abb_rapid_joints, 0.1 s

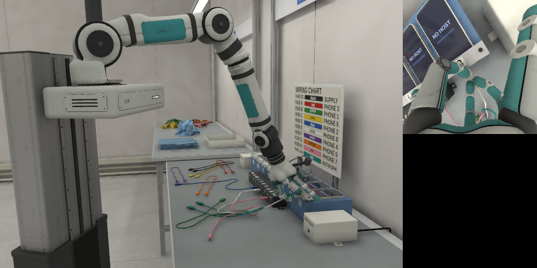R joints -40 73 84 -113 8 -52, 577 392 941, 41 18 -89, -82 -35 -45, 15, tips 0 -14 133, 113 -37 129, 8 14 133, -9 14 134, -112 -37 130. Torso joints 994. Base. Camera 586 -832 1366, -27 95 -16, 96 27 -3
MoveAbsJ [-39.8,73.4,84.1,-113.0,7.9,-51.7], vmax, fine, tool0;
g_MoveTo 14.8;
Set_thumb [0.0,-14.0,132.8];
Set_index [112.6,-36.8,129.4];
Set_middle [8.2,13.7,133.4];
Set_ring [-8.9,13.6,133.6];
Set_little [-112.3,-36.8,129.5];
Set_torso [994.5];
Set_base [0.0,0.0,0.0];

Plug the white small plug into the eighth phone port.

MoveAbsJ [-39.6,73.6,82.6,-108.8,7.8,-56.2], vmax, fine, tool0;
g_MoveTo 1.3;
Set_thumb [0.0,-14.3,132.7];
Set_index [113.1,-36.2,129.4];
Set_middle [0.1,4.9,125.1];
Set_ring [-2.0,4.9,126.3];
Set_little [-112.5,-37.0,129.2];
Set_base [0.1,0.1,0.0];
